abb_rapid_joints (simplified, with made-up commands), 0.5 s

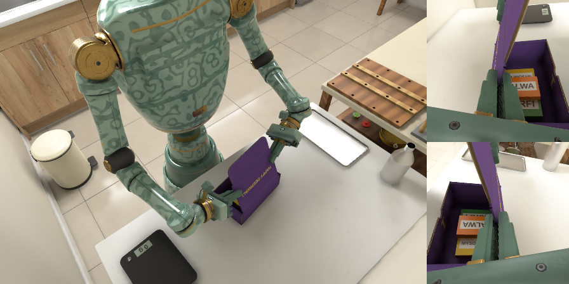R joints 18 14 -15 80 115 -98 -78, 424 -66 161, -4 93 -36, 92 18 36, 4. L joints 1 25 -15 101 106 -68 -79, 394 107 160, 28 -89 -37, -92 -14 -36, 5. Torso joints 416. Base. Camera 801 -361 1001, -54 33 -77, 59 80 -7
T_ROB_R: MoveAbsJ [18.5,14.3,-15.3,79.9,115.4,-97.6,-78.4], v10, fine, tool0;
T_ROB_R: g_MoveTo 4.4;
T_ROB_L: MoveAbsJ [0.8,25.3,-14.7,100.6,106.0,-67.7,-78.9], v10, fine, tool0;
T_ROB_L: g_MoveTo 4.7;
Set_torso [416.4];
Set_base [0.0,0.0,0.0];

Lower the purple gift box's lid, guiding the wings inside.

T_ROB_R: MoveAbsJ [5.9,9.1,-5.8,85.0,112.3,-93.3,-111.3], v150, fine, tool0;
T_ROB_R: g_MoveTo 0.0;
T_ROB_L: MoveAbsJ [-11.5,15.2,-6.8,101.5,105.5,-63.4,-117.7], v100, fine, tool0;
T_ROB_L: g_MoveTo 0.0;
Set_base [0.1,0.0,0.0];
